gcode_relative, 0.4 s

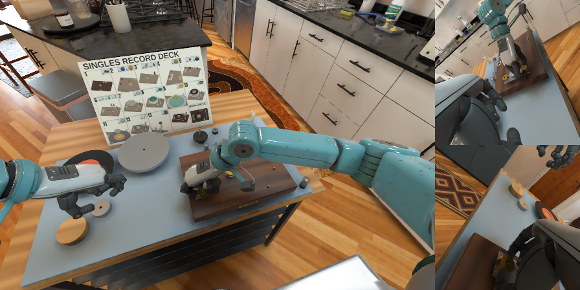R 403 -60 61, -1 -1 -100, 24 97 -1, 10, tips 18 29 106, 19 64 107, 6 44 70. L 387 152 174, 1 0 -100, -42 91 0, 19, tips 17 -23 106, 17 -70 108, 6 -44 74. Base. Head -18 49. Camera 143 -24 560, 63 -20 -75, -30 -95 0

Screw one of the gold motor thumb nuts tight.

T1 G91 G1 X0.5 Y-1.7 Z-0.2 A0.0 B-0.2 C-32.4 S0.0
T1 M100 (thumb) -0.7 -7.6 2.6
T1 M100 (index) -1.6 9.0 3.8
T1 M100 (middle) -0.3 0.1 0.3
